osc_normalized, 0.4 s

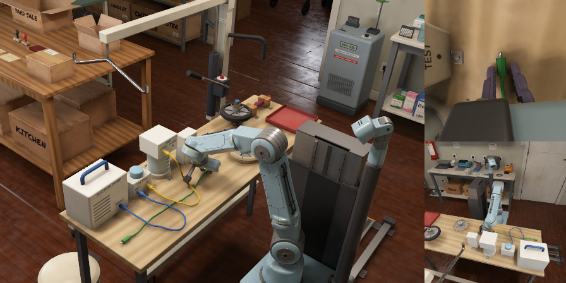R 14 -437 15, -50 -15 -85, -30 95 1, 24. Base. Camera 1273 532 1174, -67 -50 -54, -62 78 6

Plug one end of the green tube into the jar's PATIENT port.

[0.000, 0.000, 0.000, 0.000, 0.000, 0.000, 0.99, 0.000, 0.000, 0.000]
